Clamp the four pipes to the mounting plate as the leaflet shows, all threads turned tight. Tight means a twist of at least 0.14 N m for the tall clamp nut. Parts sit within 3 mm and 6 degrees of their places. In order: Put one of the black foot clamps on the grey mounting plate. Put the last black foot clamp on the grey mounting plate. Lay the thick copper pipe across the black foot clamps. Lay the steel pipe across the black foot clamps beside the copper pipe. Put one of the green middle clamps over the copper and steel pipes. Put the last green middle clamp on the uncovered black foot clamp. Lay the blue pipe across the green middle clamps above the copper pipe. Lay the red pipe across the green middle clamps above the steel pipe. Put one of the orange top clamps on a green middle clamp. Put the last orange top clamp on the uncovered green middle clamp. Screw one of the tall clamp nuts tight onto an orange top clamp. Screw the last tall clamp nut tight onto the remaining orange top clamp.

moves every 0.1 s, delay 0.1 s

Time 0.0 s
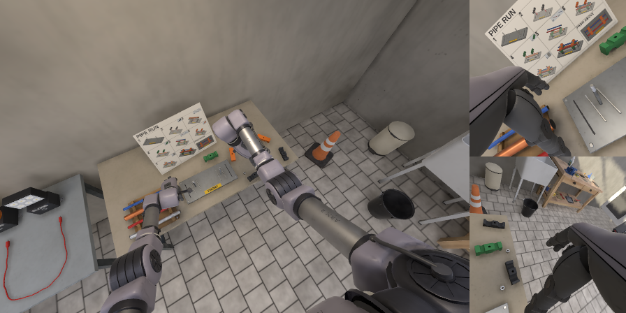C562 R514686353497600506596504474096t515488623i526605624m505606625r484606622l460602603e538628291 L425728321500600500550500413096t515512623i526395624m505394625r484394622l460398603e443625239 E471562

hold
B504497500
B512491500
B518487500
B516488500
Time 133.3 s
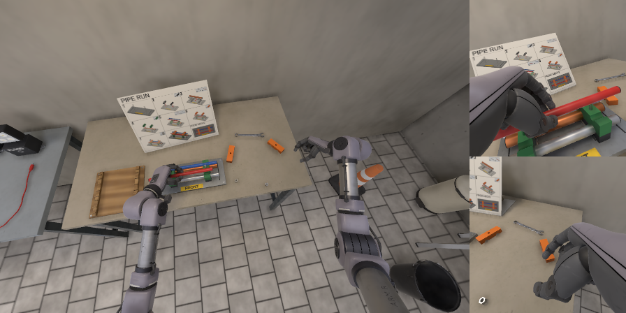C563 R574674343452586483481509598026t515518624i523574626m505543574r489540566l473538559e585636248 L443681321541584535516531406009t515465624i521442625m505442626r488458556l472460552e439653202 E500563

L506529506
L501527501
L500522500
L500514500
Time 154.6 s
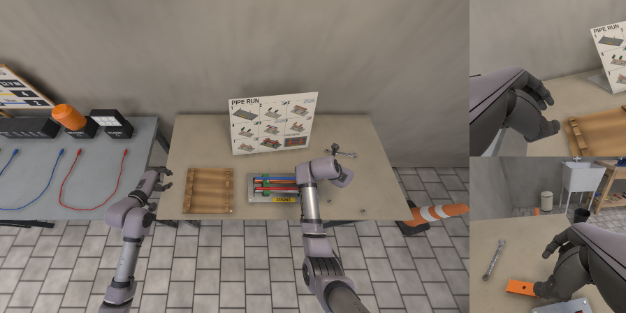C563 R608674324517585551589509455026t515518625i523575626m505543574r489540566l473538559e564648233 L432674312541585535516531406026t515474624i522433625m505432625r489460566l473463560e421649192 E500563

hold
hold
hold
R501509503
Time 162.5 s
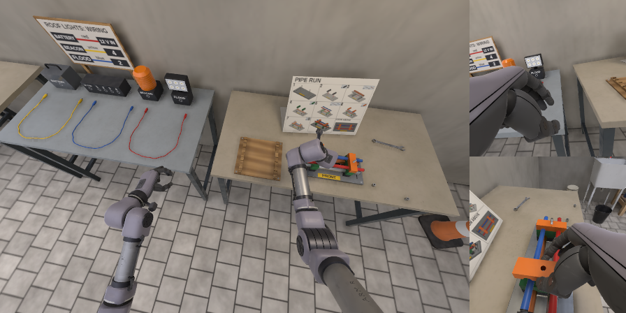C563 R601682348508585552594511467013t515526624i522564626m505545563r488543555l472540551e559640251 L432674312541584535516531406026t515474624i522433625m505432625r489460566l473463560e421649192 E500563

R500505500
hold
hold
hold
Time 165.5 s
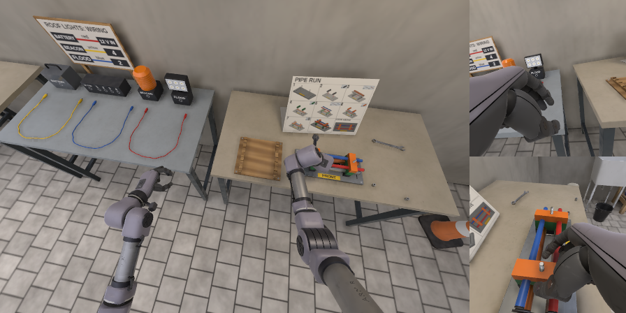C563 R601690347508585552594511467026t515518625i523575626m505544574r489540566l473538559e559640251 L432674312541584535516531406026t515474624i522433625m505432625r489460566l473463560e421649192 E500563

R498477470499498500500
R506483469497493499500
R517490477496488497500
R524494484495485496500
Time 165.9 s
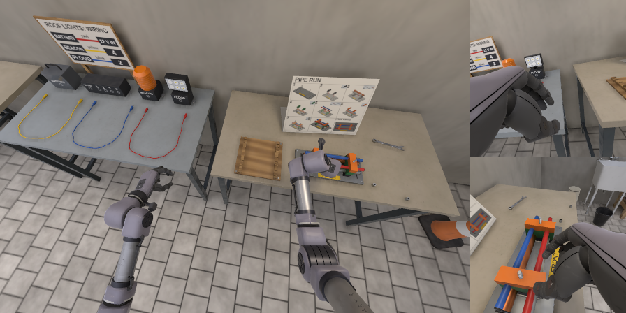C563 R602682336506586550596509473026t515518625i523575626m505544574r489540566l473538559e560645240 L432674312541584535516531406026t515474624i522433625m505432625r489460566l473463560e421648192 E500563

R527496486494483496500
R528496487493482496500
R529496487493482496500
R529496487494482496500
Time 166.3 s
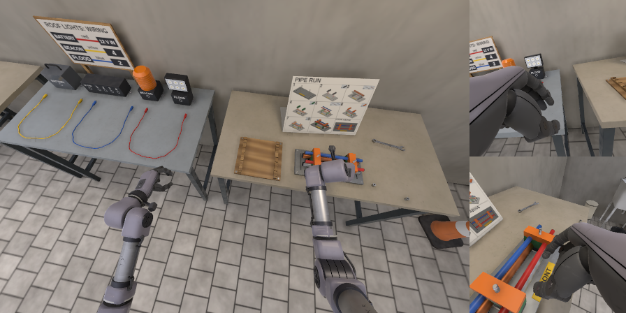C563 R615680330499591542600501500026t515518625i523575626m505544574r489540566l473538559e575648229 L432674312541584535516531406026t515474624i522433625m505432625r489460566l473463560e421649192 E500563

R528497487494482496500
R528497487494482496500
R528497487494482496500
R528496487494482496500
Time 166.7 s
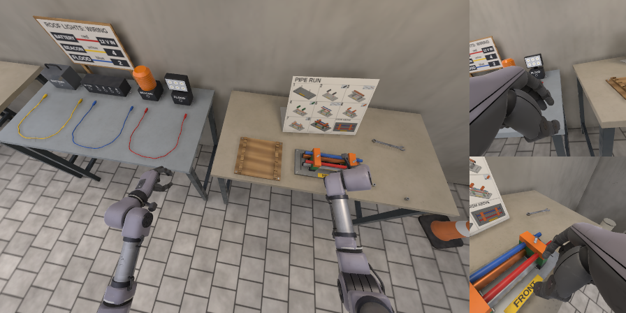C563 R626679324494594533597497526026t515518625i523575626m505544574r489540566l473538559e590645221 L432674312541584535516531406026t515474624i522433625m505432625r489460566l473463560e421649192 E500563

R527497487494483496500
R527497488494483496500
R528497487493482496500
R528496487493482496500
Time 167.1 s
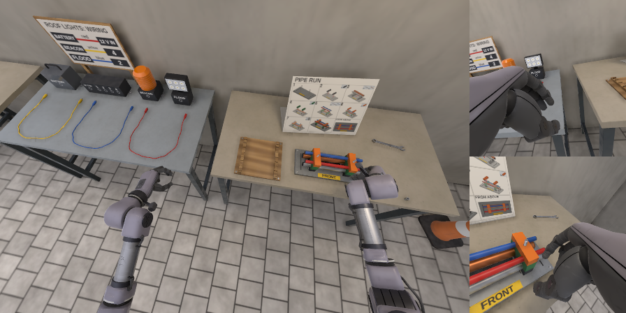C563 R637678318493597522587495550026t515518625i523575626m505544574r489540566l473538559e605638214 L432674312541584535516531406026t515474624i522433625m505432625r489460566l473463560e421649192 E500563

R527496488494482496500
R527497488494482496500
R527497487494483496500
R527497487494483496500
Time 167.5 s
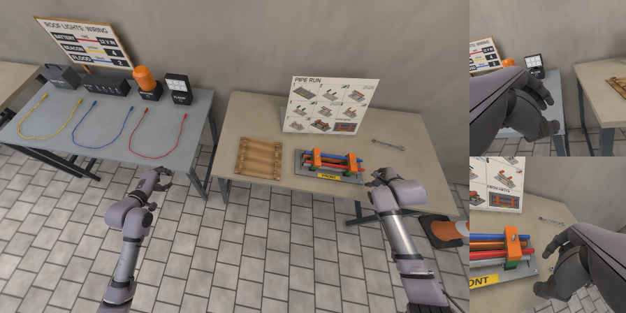C563 R649676313494599512571495570026t515518625i523575626m505544574r489540566l473538559e619628209 L432674312541584535516531406026t515474624i522433625m505432625r489460566l473463560e421649192 E500563

R526497487494483496500
R525497488494483496500
R522497490495486497500
R518498492496488498500
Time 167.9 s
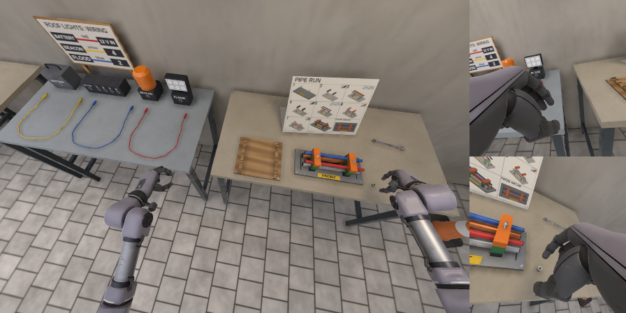C563 R659675308498600503553498585026t515518625i523575626m505544574r489540566l473538559e628617206 L432674312541584535516531406026t515474624i522433625m505432625r489460566l473463560e421649192 E500563

R513499494497491498500
R507500496
hold
R500500500500500500500
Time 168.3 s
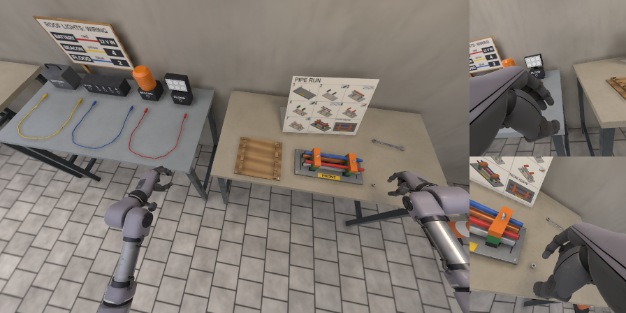C563 R663675306500600500546500589026t515518625i523575626m505544574r489540566l473538559e630613206 L432674312541584535516531406026t515474624i522433625m505432625r489460566l473463560e421649192 E500563

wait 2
B501499500
B506491500
B514479500
B521467500
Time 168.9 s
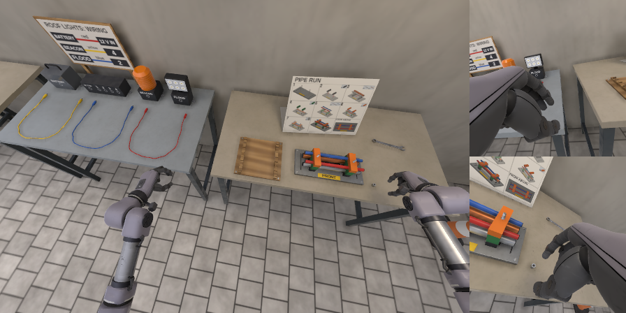C563 R662676306500600500546500589026t515518625i523575626m505544574r489540566l473538559e632613207 L432674312540585535516531406026t515474624i522433625m505432625r489460566l473463560e423648193 E500563

B525461500
B523464500
B516475500
hold
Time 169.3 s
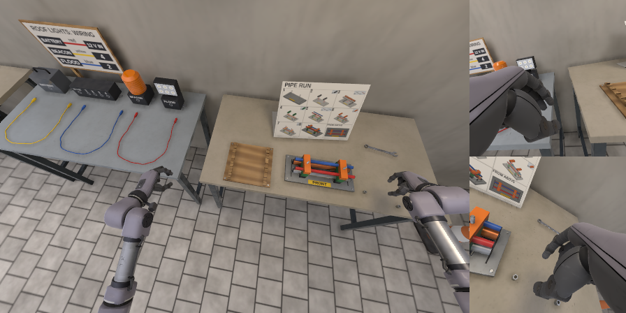C563 R663675306500600500546500589026t515518625i523575626m505544574r489540566l473538559e631613206 L433674312541584535516531406026t515474624i522433625m505432625r489460566l473463560e422649192 E500563

hold
hold
hold
hold
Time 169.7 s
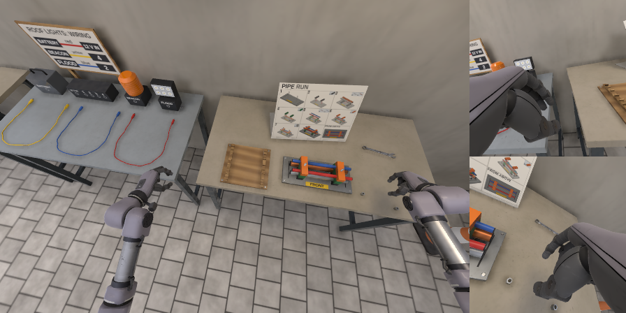C563 R663675306500600500546500589026t515518625i523575626m505544574r489540566l473538559e630613206 L432674312541585535516531406026t515474624i522433625m505432625r489460566l473463560e421649192 E500563

hold
hold
hold
R499509501500503500500t500501500i500498500
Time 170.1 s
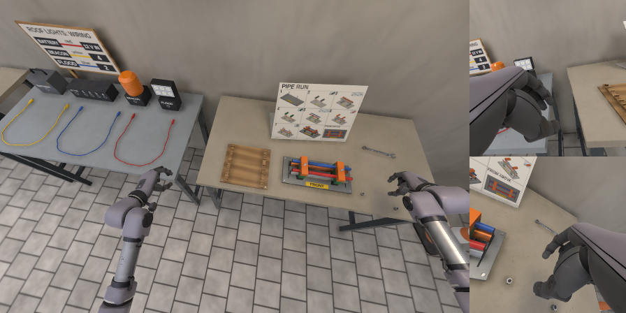C563 R663675306500600500546500589026t515518625i523575626m505544574r489540566l473538559e630613206 L432674312541584535516531406026t515474624i522433625m505432625r489460566l473463560e421649192 E500563

R497519502500507500500t500505500i500495500
R493532503500512500500t500506500i500494500
R492539503500515500500t500506500i500494500
R491541503500516500500t500501499i500497499
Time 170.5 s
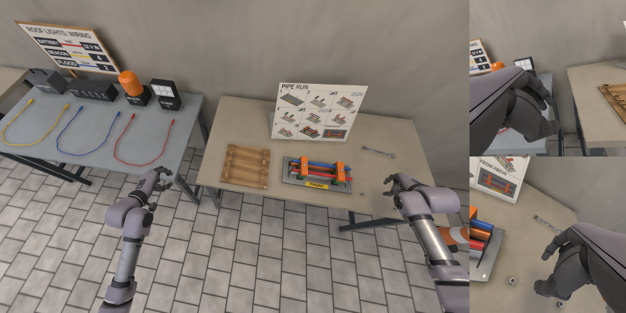C563 R662682307500600500554500584020t515522625i523570626m505544574r489540566l473538559e624622208 L432674312541584535516531406026t515474624i522433625m505432625r489460566l473463560e421649192 E500563

R492540503500515499500t500507498i499492498m500500499r500500499l500500499
R493532503500512499500t500501500i500499500m500500501r500500501l500499500
R495525503500509499500t500502500i500498500m500500501r500501500
R498513502500505499500t500509498i499491497m500500498r500500498l500500498
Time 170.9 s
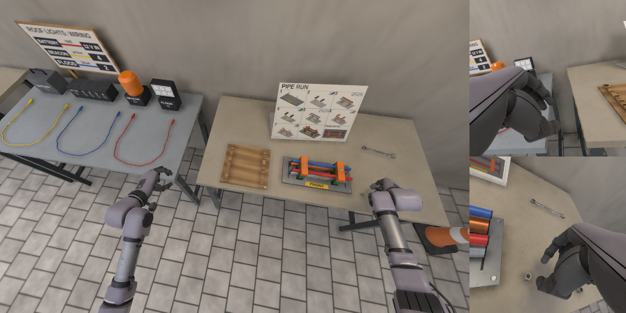C563 R658699308500600500571500571012t515527624i522564625m505544574r489540566l473537559e609635217 L432674312541585535516531406026t515474624i522433625m505432625r489460566l473463560e421649192 E500563

Rt500500501i500502500m500500499r500499500l500501500
Rt500497501m500500501r500500501
Rm500500501
Rl500500501
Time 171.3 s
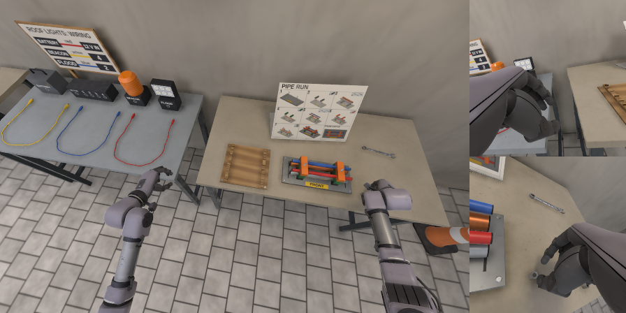C563 R658701309500600500573500569010t515528624i522564625m505543574r489540566l473538559e607636218 L432674312541584535516531406026t515474624i522433625m505432625r489460566l473463560e421649192 E500563

hold
R499500500
hold
hold
hold
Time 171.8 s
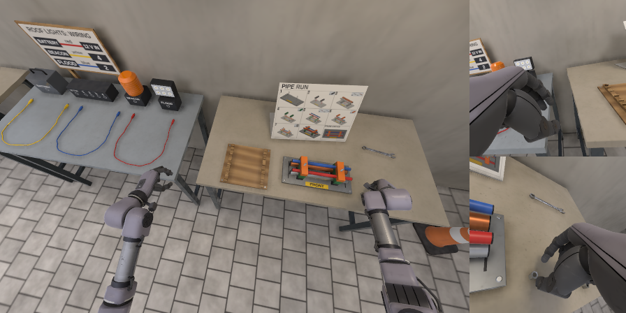C563 R657701309500600500573500569013t515526624i522566625m505544574r489540566l473538560e607636218 L432674312541584535516531406026t515474624i522433625m505432625r489460566l473463560e421649192 E500563

R500509500
R499517500
R499520500
R500516500
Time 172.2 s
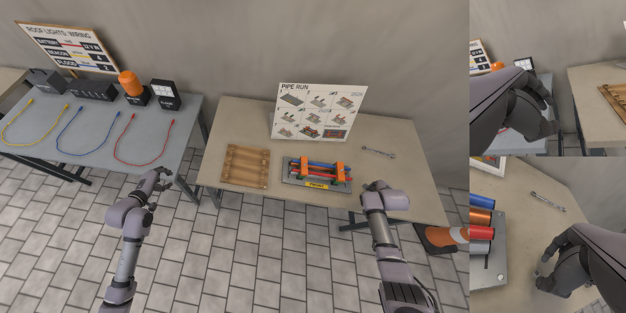C563 R657706308500600500573500569013t515526624i522566625m505544574r489540566l473538560e605637220 L432674312541584535516531406026t515474624i522433625m505432625r489460566l473463560e421649192 E500563

R501511500500501500500
R500507500
R499504501500500500500
hold
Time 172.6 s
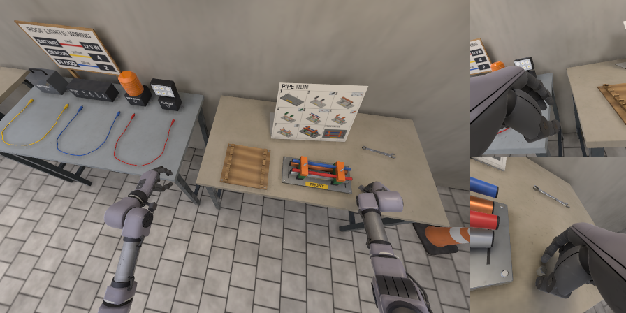C563 R657710309500600500573500568013t515526624i522566625m505544574r489540566l473538560e603638222 L432674312541584535516531406026t515474624i522433625m505432625r489460566l473463560e421649192 E500563

R500500500
hold
Rt500502500
Rt500506500i500497500
hold
Rt500505500i500496500
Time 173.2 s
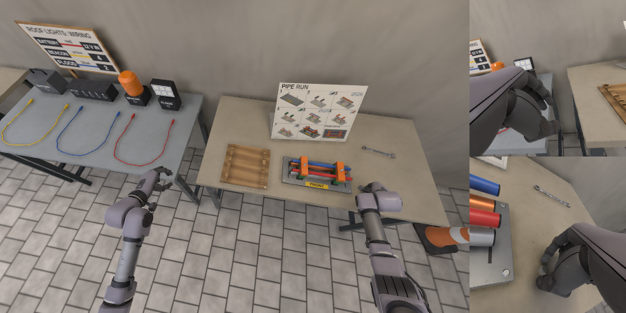C563 R657710309500600500573500568009t515530624i522565625m505544574r489540566l473538560e603638222 L432674312541584535516531406026t515474624i522433625m505432625r489460566l473463560e421649192 E500563

Rt500504500i500496500
Rt500504500
Rt500504500i500496500
Rt500505500i500496500
